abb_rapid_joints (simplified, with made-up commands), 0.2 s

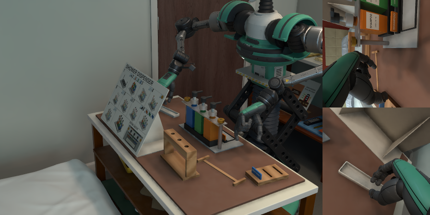R joints 65 63 -85 123 35 -58 61, 449 -165 879, 0 0 -100, 98 21 0, 14, tips 15 33 124, 24 61 125, 6 61 125, -10 40 66, -22 39 60. L joints 63 102 -88 135 26 -36 16, 390 374 914, 32 48 -82, -77 64 8, 43, tips 15 -7 124, 15 -86 126, 6 -43 74, -10 -40 65, -21 -39 59. Torso joints 297. Base. Camera 1292 1424 1627, -42 -82 -40, -89 46 -1
T_ROB_R: MoveAbsJ [65.4,63.3,-85.2,122.7,35.3,-57.6,61.1], v10, fine, tool0;
T_ROB_R: g_MoveTo 13.5;
T_ROB_R: Set_thumb [15.2,32.6,124.2];
T_ROB_R: Set_index [23.8,60.8,125.1];
T_ROB_R: Set_middle [6.3,61.4,124.9];
T_ROB_R: Set_ring [-9.8,40.3,66.2];
T_ROB_R: Set_little [-21.6,38.9,59.8];
T_ROB_L: MoveAbsJ [62.9,101.6,-88.3,135.2,25.8,-36.4,16.0], v10, fine, tool0;
T_ROB_L: g_MoveTo 42.5;
T_ROB_L: Set_thumb [14.9,-7.4,124.5];
T_ROB_L: Set_index [14.9,-86.3,125.6];
T_ROB_L: Set_middle [6.1,-43.4,74.1];
T_ROB_L: Set_ring [-10.0,-40.0,65.5];
T_ROB_L: Set_little [-21.1,-38.7,59.4];
Set_torso [297.0];
Set_base [0.0,0.0,0.0];

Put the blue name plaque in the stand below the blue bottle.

T_ROB_R: MoveAbsJ [65.4,63.3,-85.2,122.6,35.3,-57.5,61.1], v10, fine, tool0;
T_ROB_R: g_MoveTo 13.2;
T_ROB_R: Set_thumb [15.4,32.9,124.3];
T_ROB_R: Set_index [23.7,60.8,125.0];
T_ROB_R: Set_middle [5.6,61.3,125.1];
T_ROB_R: Set_ring [-9.9,40.3,66.8];
T_ROB_R: Set_little [-21.4,38.9,60.1];
T_ROB_L: MoveAbsJ [65.4,97.6,-88.0,132.3,23.8,-49.9,29.3], v200, fine, tool0;
T_ROB_L: g_MoveTo 42.2;
T_ROB_L: Set_thumb [14.8,-8.2,124.5];
T_ROB_L: Set_index [14.9,-86.5,125.6];
T_ROB_L: Set_middle [6.1,-43.4,74.2];
T_ROB_L: Set_ring [-10.0,-39.9,65.0];
T_ROB_L: Set_little [-20.7,-38.8,59.5];
Set_base [0.0,-0.1,0.0];
